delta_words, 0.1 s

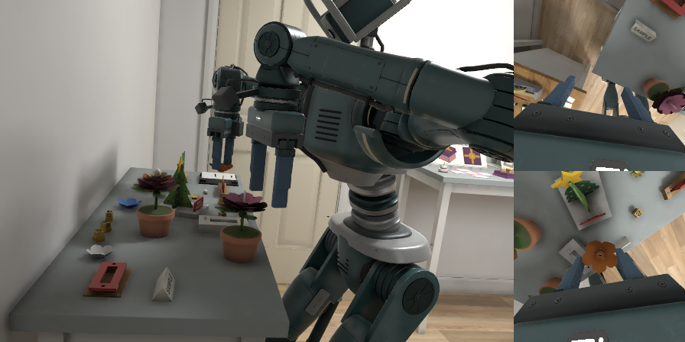R -70 220 1153, -1 100 1, 35 -1 94, 59. L 31 160 654, 0 100 -1, -34 1 94, 86. Base. Camera 367, 2 20 98, 100 -9 0

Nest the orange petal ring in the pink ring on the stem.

R right 13 up 8 near 51 tipnear 1 cw 2 close 1 L right 0 tipaway 0 B500500500
